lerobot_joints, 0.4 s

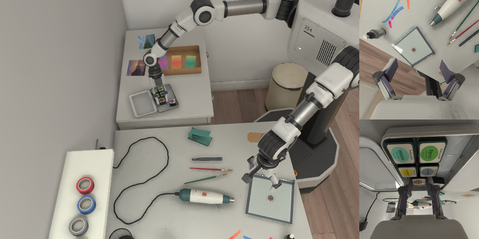R joints 102 25 54 26 -53 -114, 678 -406 23, 14 42 -90, -95 30 0, 32. L joints 125 0 68 0 -57 0, 680 248 195, 0 0 -100, 0 -100 0, 96. Torso joints 636. Camera 1156 509 1208, -32 -51 -80, -80 59 -6
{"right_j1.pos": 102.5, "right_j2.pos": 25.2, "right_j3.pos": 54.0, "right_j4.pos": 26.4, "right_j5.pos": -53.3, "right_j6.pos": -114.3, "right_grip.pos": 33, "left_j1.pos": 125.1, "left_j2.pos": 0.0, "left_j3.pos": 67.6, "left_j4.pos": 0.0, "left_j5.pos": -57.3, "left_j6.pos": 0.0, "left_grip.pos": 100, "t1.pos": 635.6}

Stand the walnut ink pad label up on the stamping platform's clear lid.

{"right_j1.pos": 106.8, "right_j2.pos": 25.7, "right_j3.pos": 57.0, "right_j4.pos": 23.8, "right_j5.pos": -53.6, "right_j6.pos": -112.4, "right_grip.pos": 28, "left_j1.pos": 125.2, "left_j2.pos": 0.0, "left_j3.pos": 67.7, "left_j4.pos": 0.0, "left_j5.pos": -57.2, "left_j6.pos": 0.0, "left_grip.pos": 100, "t1.pos": 635.6}
